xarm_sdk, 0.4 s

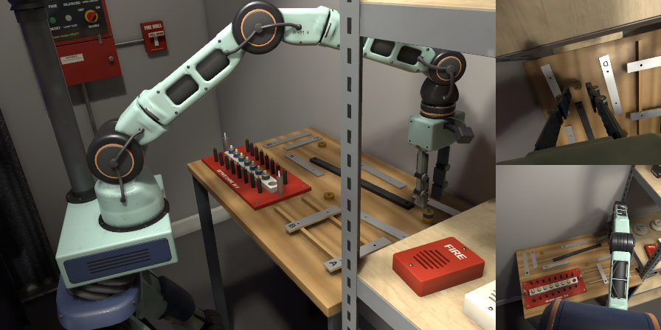R 649 -139 74, 0 0 -100, -97 -26 0, 38. Base. Camera 109 -840 577, 19 88 -44, 96 -25 -10
arm.set_servo_cartesian([648.9, -138.7, 73.7, 179.9, -0.2, -75.2])
arm.set_gripper_position(232)
base.move(0.0, 0.0, 0.0)

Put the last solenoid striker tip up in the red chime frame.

arm.set_servo_cartesian([650.8, -138.0, 63.4, 180.0, -0.2, -75.2])
